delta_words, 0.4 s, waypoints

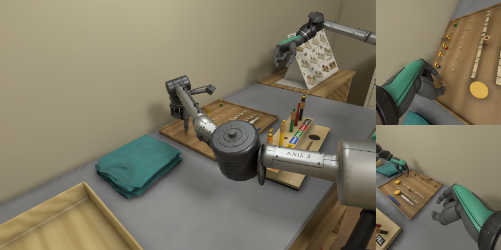R 382 297 1027, -26 82 -52, -89 0 45, 13, tips 15 27 124, 16 67 125, 6 43 74, -10 40 66, -21 39 60. L -37 442 807, 0 100 0, 4 0 -100, 15, tips 15 -26 125, 15 -68 125, 7 -44 74, -10 -40 66, -21 -39 60. Base. Camera 489, -3 48 88, 100 7 0

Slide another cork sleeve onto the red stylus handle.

R right 0t500500500i500500500m500500500r500500499l500500500 L left 1 down 18 near 1 tipaway 0 close 1t500500500i500500500m500500500r500500500l500500500 B500500500
